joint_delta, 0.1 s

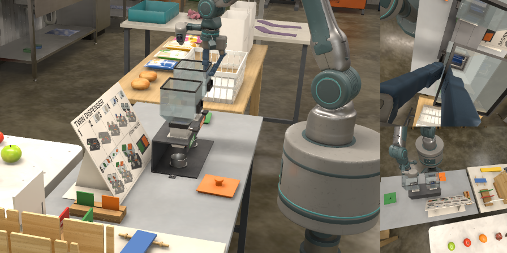R joints 14 19 108 -1 53 66, 508 -125 299, 0 -1 -100, 98 17 0, 2. Torso joints 203. Base. Camera -145 1697 888, 34 -86 -38, -92 -38 4

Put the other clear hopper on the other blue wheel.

R499498506503491505498 B500500500
